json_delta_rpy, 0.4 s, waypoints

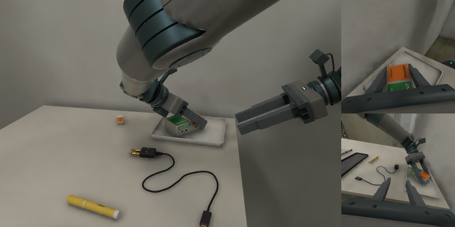R 471 47 108, 70 55 -47, 62 -79 0, 54. L 674 -7 32, -12 -77 -63, -99 15 0, 70. Camera 207 529 372, 67 -62 -41, -68 -73 -1

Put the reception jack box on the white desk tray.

{"right": {"position": {"x": -0.3, "y": -0.2, "z": 0.0}}, "left": {"position": {"x": 0.7, "y": -0.1, "z": -3.6}, "rotation": {"roll": 0.2, "pitch": -0.1, "yaw": 0.1}, "grip": 0.46}}
